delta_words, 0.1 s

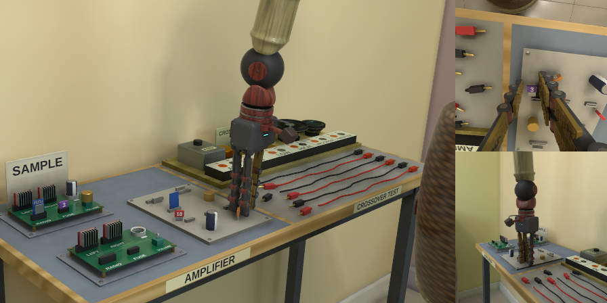R 63 480 1193, -5 100 4, -59 0 -81, 27. Camera 509, 2 30 95, 100 -6 0

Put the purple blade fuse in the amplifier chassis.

R away 1 close 20
